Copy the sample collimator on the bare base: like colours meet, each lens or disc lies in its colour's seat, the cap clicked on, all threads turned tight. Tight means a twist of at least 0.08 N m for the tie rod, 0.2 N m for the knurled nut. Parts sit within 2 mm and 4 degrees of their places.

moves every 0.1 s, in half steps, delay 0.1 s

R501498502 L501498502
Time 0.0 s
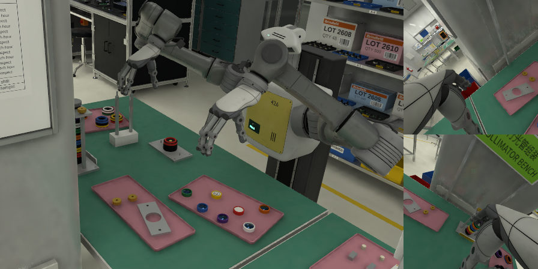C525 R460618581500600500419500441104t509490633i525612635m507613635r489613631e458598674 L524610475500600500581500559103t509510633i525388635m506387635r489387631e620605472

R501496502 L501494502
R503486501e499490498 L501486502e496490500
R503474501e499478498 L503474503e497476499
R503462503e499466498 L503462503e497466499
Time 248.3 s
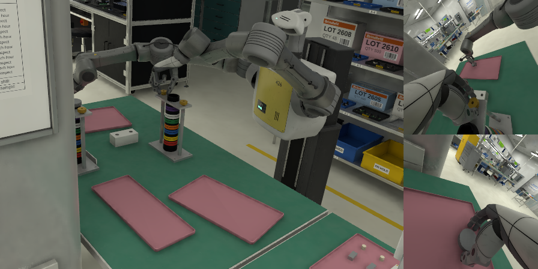C525 R368684656500600500400500507059t513514634i526588635m507588635r489543572e469615695 L478631616500600499597500477017t516467634i525432635m506436633r489456563e553563538

Lt501473490r500499498
Lt501474490i497516494m500505498
Rt500501500i500499500m500498500 Lt501480493i498513495m500504498r500499499
R504498500t501505500i500495500m500495500 Lt500492498i499505499m500502500r500500501
Rm500495500 Lt500501500i501500500m501500500r500501501
Rt501504500i500495500m500495500 L503494501i500499500m500499500
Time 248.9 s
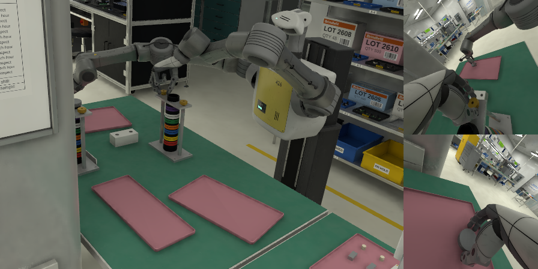C525 R368684656500600500400500507056t513515634i526587635m507586636r489543572e469615695 L478631616500600500597500477017t516468634i526432635m505436633r489454560e553563537

R504498500t501504500i500495500m500495500 L503496501i500499500
Ri500495500m500495500 Lt500500499i500499500m500499500
Rt500499500i500498500m500500499 Lt500501500i500497500m500498500
Rt500505499m500498499r500500499 Lt499505500i500493500m501492500r500500502
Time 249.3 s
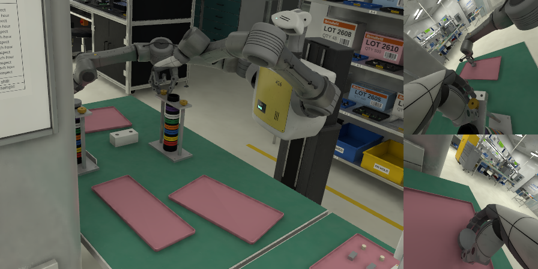C525 R368684656500600500400500507047t513518634i526581636m507582636r489543572e469615695 L477631616500600500597500477022t515470634i526431636m505434634r489455561e553563537

Rt501512498i499496499m500496498r500500497 L502496499t499506500m501489500r500501506
Rt501516498i499494499m500493499 L502484499t499504500m501492501r500501506
R504496499t501514498r500500497 L500470496r500501506
R506482498t501514498i499492499m500492499r500500497 L487462477m500500501r500500504
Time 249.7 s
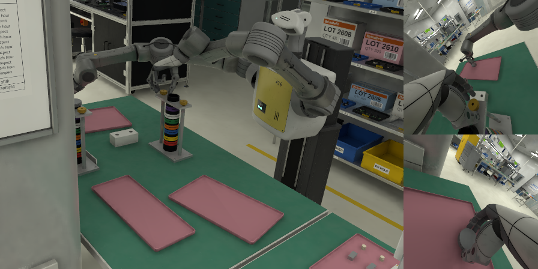C525 R368684656500600500400500507046t514520634i526581635m507581635r489543569e469615695 L477630617500600500597500477035t514476634i526424636m506424634r489456566e553562538

R509464497501498502500t501514498r500500497 L470464454r500500503
R524446491501494502500t501514498r500500497 L463482429
R544436481500492500500t501515498i499493499r500501497 L465500411r500500501e511524462
R565432474499494498500t501515498m500493498r500501497 L481522403e519530453
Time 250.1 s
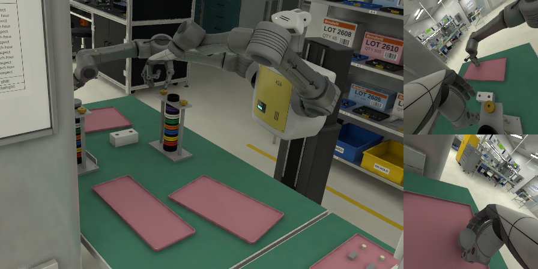C525 R370678655499600500400499505045t513519634i526580635m507581635r489543566e470610698 L472624608500600500597500477036t514476634i526424636m507423635r489457571e556562534

R582432467499494498500t501515497r500501497 L497538401e524534444
R593438463500492500500t501515497r500501497 L511550404e529540440
R594442461500492500500t501515497 L517552408e532540443
R596446460501492497500t501515498r500501499e520446518 L520556416e532540448
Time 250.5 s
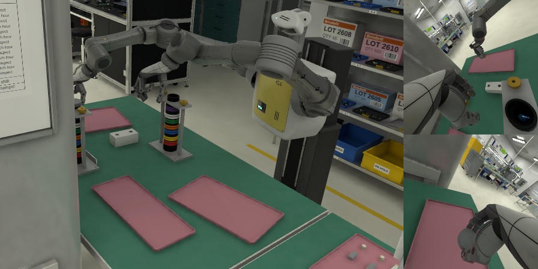C525 R385665649499600500400499500045t513520634i526580635m507581635r489545562e474595708 L469631588500600500597500477036t514476634i526424636m506424635r489457571e561568523

R596446460500492496500t501515498r500502499e519448512 L518554423
R594446461501494497500t501515498 L516550439
R595446462501494497500t501515497 L513546455
R596446460499492498500t501515497 L509534473
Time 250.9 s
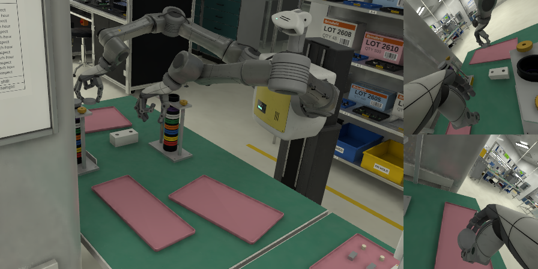C525 R404654641499600500400499495045t513519634i526580635m507581635r489547560e479583713 L473642572500600500597500477036t514476634i526424636m506424635r489457571e568576513

R596446460499492498500t500515497 L506524487
R596446460501492497500t500515498 L503512497
R596446460501492497500t500515498
R596446460501492497500t500515498
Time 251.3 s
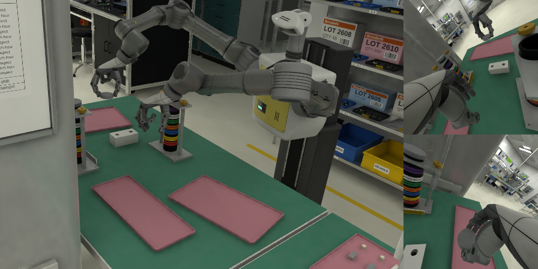C525 R423644633499600500401499490045t513520634i526580635m507581635r489547560e483575715 L473648568500600500597500477036t514476634i526424636m506424635r489457571e569580510

R594446461501494497500t500515497
R594448461501494497500t500515497e514462480
R595450458499492498500t500515497e515462477
R600454459499492498500t500515497
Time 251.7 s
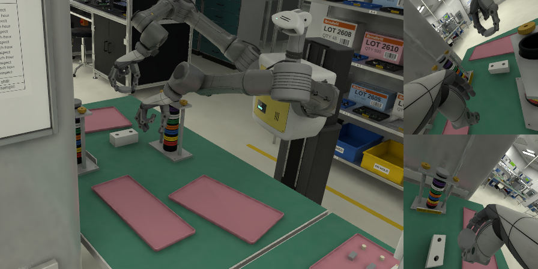C525 R442633625499600500401499485045t513520634i526580635m507581635r489547560e486567713 L473648568500600500597500477036t514476634i526424636m506424635r489457571e569580510

R600460459501492497500t500515498
R602468458502492499500t500515498
R604476457502492499500t500515498
R600484459499494498500t500515497e512470453
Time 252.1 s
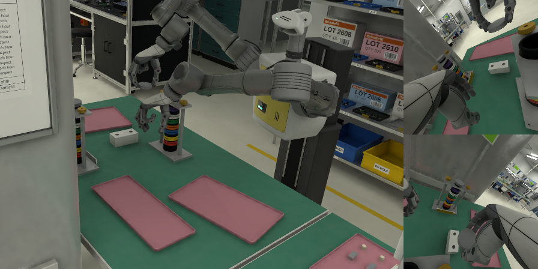C525 R462625616499600500402499479045t513519634i526580635m507581635r489547560e490560708 L473648568500600500597500477036t514476634i526424636m506424635r489457571e569580510

R592492461499494498500t500515497
R580498468501492497500t500515497
R565500474502492499500t500515497
R544502481500494500500t500515498
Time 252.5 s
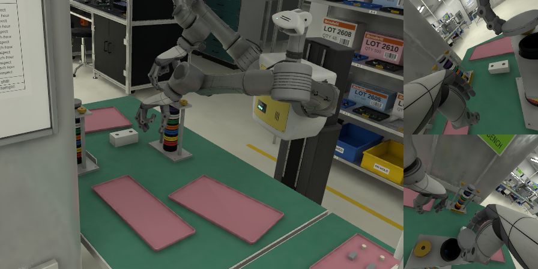C525 R481623608499600500403499475045t513520634i526580635m507581635r489547560e492554699 L474648568500600500597500477036t514476634i526424636m506424635r489457571e569580510

R530502489499496498500t500515498
R516500496t500515498
Rt500515497
Rt500515497
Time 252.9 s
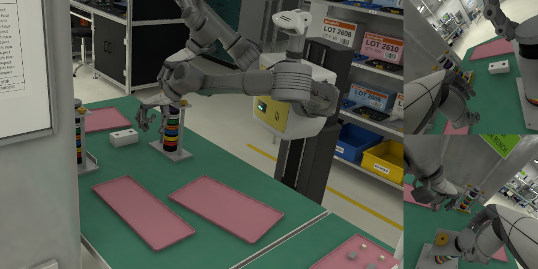C525 R488624605500600500404500472045t513519634i526580635m507581635r489547560e493553695 L473648568500600500597500477036t514476634i526424636m506424635r489457571e569580510

Rt500515497
Rt500515497
Rt500515498
R503498501t500515498
Rt500515498
Rt500515497
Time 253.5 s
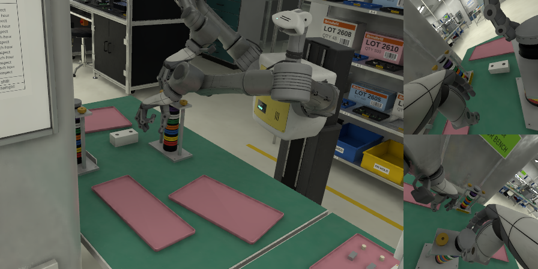C525 R488624605500600500404500472045t513520634i526580635m507581635r489547560e493553695 L473648568500600500597500477036t514476634i526424636m506424635r489457571e569580510

Rt500515497
Rt500515497
R501498502t500515497
Rt500515498 L501498504
Rt500515498
Rt499515498
Rt500515497
R501502502t499515497
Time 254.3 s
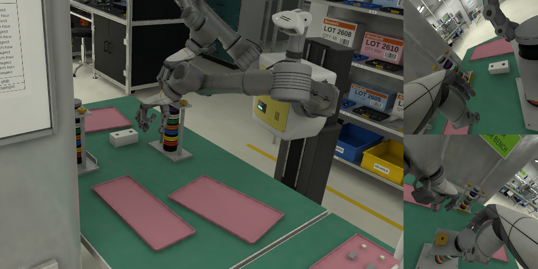C525 R488624605500600500404500472045t513519634i526580635m507581635r489547560e493553695 L473648568500600500597500477036t514476634i526424636m506424635r489457571e569580510

R499510503t499515497
R498518505t499515497
R500520504t499515497
R501518502t499515498
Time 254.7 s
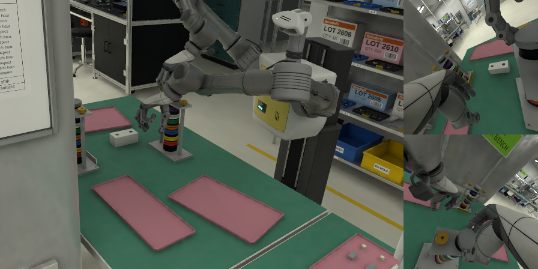C525 R487626606500600500404500472045t513520634i526580635m507581635r489547560e492554695 L473648568500600500597500477036t514476634i526424636m506424635r489457571e569580510

R503512501t499515498
R503506501t499515498
Rt499515497
Rt499515497
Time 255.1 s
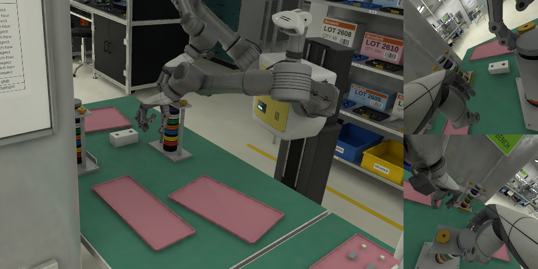C525 R487629606500600500404500471045t513520634i526580635m507581635r489547560e491555694 L473648568500600500597500477036t514476634i526424636m506424635r489457571e569580510

Rt499515497
Rt499515498
Rt499515498
Rt499515498
Rt500522495i499489498m500490497r500499501
R501498502t501532491i498484497m500485496
R501500502t501533490i498484496m500485495
R503508501t502534490i498482496m499483495
R503514501t501534490r500500499
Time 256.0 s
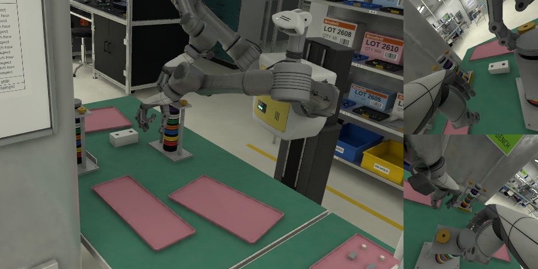C525 R487629606500600500404500472044t514521634i526580635m507580635r489546561e491555695 L473648568500600500597500477036t514476634i526424636m506424635r489457571e569580510

R503520501t501533490e497504491
R500524500t501533490
R500526500t503534490m500483495
R501526502500500500500t503534490
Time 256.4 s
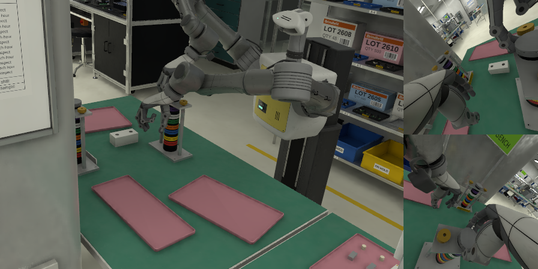C525 R487630606500600500404500471043t514521634i527580635m506580635r489546560e491555694 L474648568500600500597500477036t514476634i526424636m506424635r489457571e569580510

Rt503534490
R502514499t503534491
R502498499t503534490
R502490499t503534490
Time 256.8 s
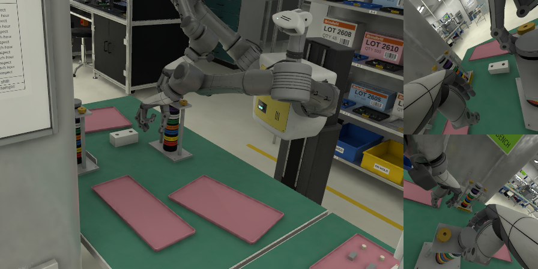C525 R487631606500600500404499471043t514520634i527579635m506579634r489546560e491555694 L473648568500600500597500477036t514476634i526424636m506424635r489457571e569580510

Rt503534490
Rt503534490
Rt503535490 L504496500
Rt503535490
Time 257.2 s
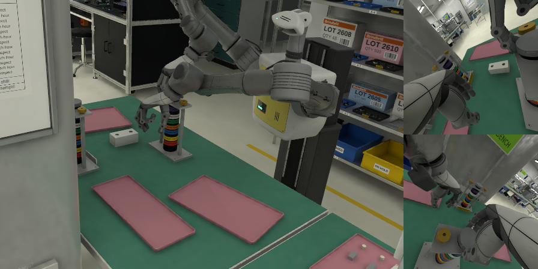C525 R487631606500600500404500471043t514520634i527579635m506579635r489546560e491555694 L473648568500600500597500477036t514476634i526424636m506424635r489457571e569580510

Rt502520496i498491498m500491498
R504492500t500502500i500499500m500499500
Rt500499500i500501500m500501500
hold
Rt500500499i500501500
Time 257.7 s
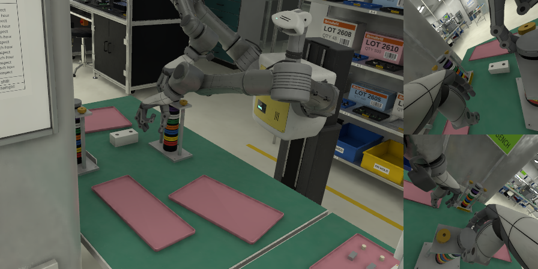C525 R487630606500600500404500471047t513518634i527581635m506581635r489546560e491555694 L473648568500600500597500477036t514476634i526424636m506424635r489457571e569580510

Rm500500499
Rt499496500i500504500m500503500
Rt499493500i499508500m500508500r500498505
R503492501i499508500m500510500r500497507
R501480502t499497500i499504500m500506500r500497507
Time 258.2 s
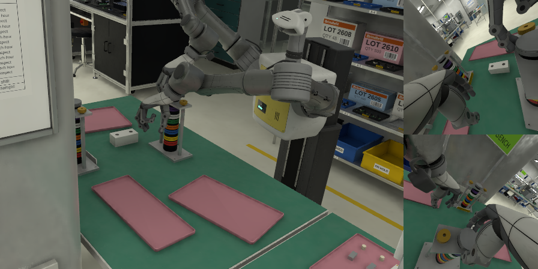C525 R487630606500600500404500471055t513514634i527585636m506585635r489545561e491555694 L474648568500600500597500477036t514476634i526424636m506424635r489457571e569580510

R497466510m500501500r500500506
R492458531t500501500r500500504
R486466554
R480486578r500500502e508512585
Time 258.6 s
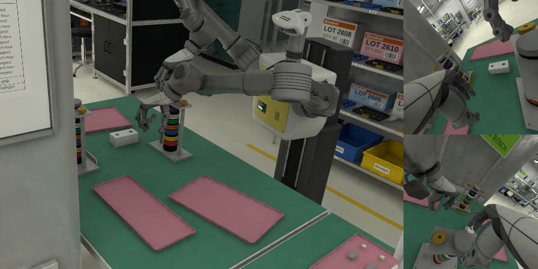C525 R486624608500600500404500472062t512511634i526590636m506590635r489543570e493554699 L474648568500600500597500477036t514476634i526424636m506424635r489457571e569580510

R475508588e507522593
R475522593e508532595
R475530588e508538589
R479532580e511538581
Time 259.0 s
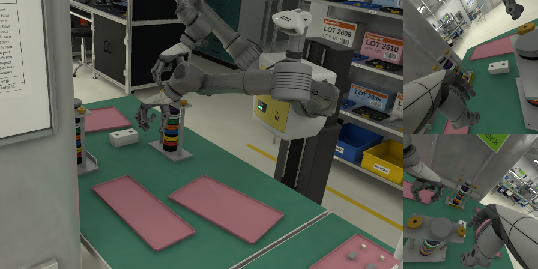C525 R481624625500600499404500471062t512512634i526590636m506590635r489543571e495558718 L474648568500600500597500477036t514476634i526424636m506424635r489457571e569580510

R482532571
R486526559
R489520545
R493512528
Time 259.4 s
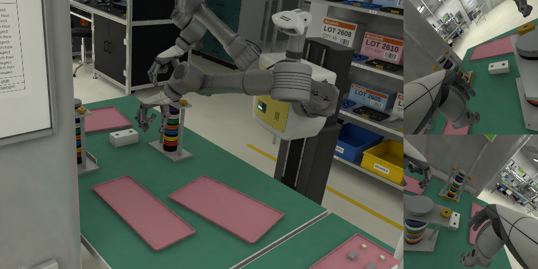C525 R477631640500600499404500471062t512512634i526590636m506590635r489543572e498565734 L473648568500600500597500477036t514476634i526424636m506424635r489457571e569580510

R497506516
R500502506
hold
hold
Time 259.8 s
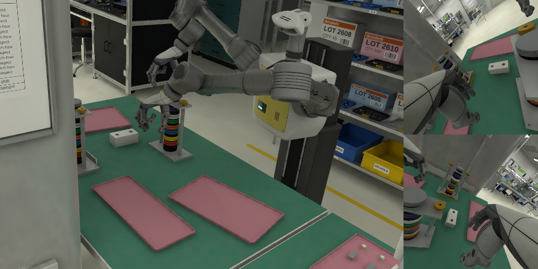C525 R476633645500600500404500471062t512512634i526590636m506590635r489543572e499568739 L473648568500600500597500477036t514476634i526424636m506424635r489457571e569580510

hold
hold
hold
hold
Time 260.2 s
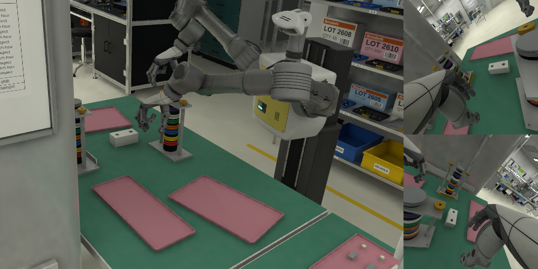C525 R476633645500600500404500471062t512512634i526590636m506590635r489543572e499568738 L473648568500600500597500477036t514476634i526424636m506424635r489457571e569580510

hold
hold
hold
hold
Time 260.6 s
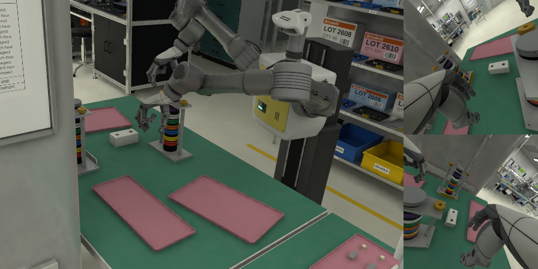C525 R476633645500600500404500471062t512512634i526590636m506590635r489543572e499568738 L473648568500600500597500477036t514476634i526424636m506424635r489457571e569580510

done
